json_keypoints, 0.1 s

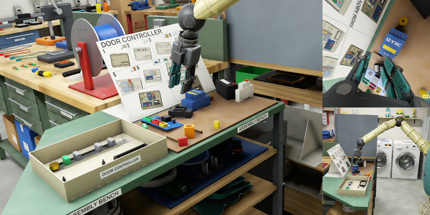R 881 -259 109, 30 2 -95, -94 -17 -30, 38. Camera -14 570 487, 72 -59 -35, -66 -75 -10
{"arm": {"points": [845.1, -261.7, 223.6, 908.1, -254.5, 117.7, 853.9, -264.2, 100.6]}}

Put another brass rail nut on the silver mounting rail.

{"arm": {"points": [864.7, -323.7, 220.7, 911.3, -323.9, 106.4, 854.4, -323.0, 97.7]}}
